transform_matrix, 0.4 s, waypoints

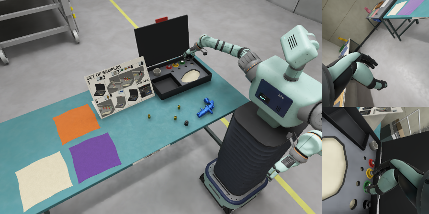R 35 -742 130, -12 -23 -97, 88 -48 0, 38, tips 12 14 105, 18 64 105, 3 65 105. L 357 271 304, 0 0 -100, -100 0 0, 50, tips 13 -8 105, 18 -71 105, 4 -71 105. Base. Camera 969 376 1180, -34 -57 -75, -85 52 0
right matrix: 0.461 0.879 -0.120 0.035 0.850 -0.476 -0.226 -0.742 -0.256 0.002 -0.967 0.130; gripper: 0.038; thumb: 0.012 0.014 0.105; index: 0.018 0.064 0.105; middle: 0.003 0.065 0.105
left matrix: 0.001 -1.000 0.000 0.357 -1.000 -0.001 0.002 0.271 -0.002 0.000 -1.000 0.304; gripper: 0.050; thumb: 0.013 -0.008 0.105; index: 0.018 -0.071 0.105; middle: 0.004 -0.071 0.105
base: 0.000 0.000 0.000

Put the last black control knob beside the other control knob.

right matrix: 0.183 0.982 -0.044 0.137 0.964 -0.188 -0.189 -0.625 -0.194 -0.008 -0.981 0.127; gripper: 0.041; thumb: 0.012 0.013 0.105; index: 0.018 0.066 0.105; middle: 0.003 0.067 0.105
left matrix: 0.001 -1.000 -0.001 0.358 -1.000 -0.001 0.000 0.271 0.000 0.001 -1.000 0.304; index: 0.018 -0.070 0.105
